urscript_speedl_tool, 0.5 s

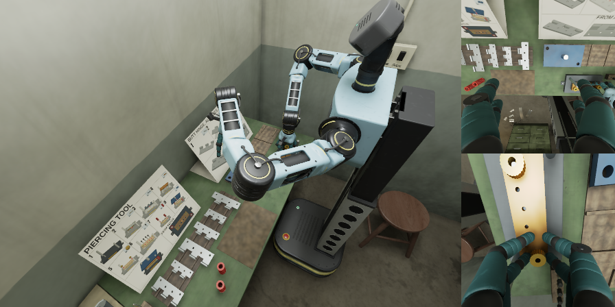R 231 930 824, 0 100 0, -82 0 57, 10, tips 19 -12 131, 19 14 131, -19 18 132, -19 -19 133. L -46 640 607, 0 100 0, 49 0 87, 112, tips 19 66 131, 19 -66 131, -19 -66 131, -19 66 131. Base. Camera 1002, -6 75 66, 100 8 0

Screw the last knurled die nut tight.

speedl(in_tool([-0.021, 0.033, 0.000, 0.01, 0.00, 2.19]), a=5) # right
rq_move(255) # right
set_thumb([0.000, 0.035, -0.026]) # right
set_index([0.000, -0.055, -0.041]) # right
set_middle([0.000, -0.065, -0.049]) # right
set_ring([0.000, 0.064, -0.050]) # right
speedl(in_tool([0.000, 0.000, 0.000, 0.00, 0.00, 0.00]), a=5) # left
rq_move(0) # left
set_thumb([0.000, 0.000, 0.000]) # left
set_index([0.000, 0.000, 0.000]) # left
set_middle([0.000, 0.000, 0.000]) # left
set_ring([0.000, 0.000, 0.000]) # left
set_base([0.000, 0.000, 0.000])
